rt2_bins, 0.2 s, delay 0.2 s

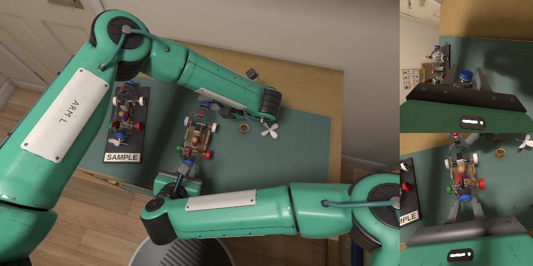R 397 189 71, 66 25 -71, 35 -93 0, 27. L 606 266 69, -12 81 -57, 21 -54 -82, 44. Base. Camera 306 61 700, 29 24 -93, 58 -82 -3

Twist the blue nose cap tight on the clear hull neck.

0 128 128 128 128 128 128 253 128 128 128 129 128 128 179 128 128 128
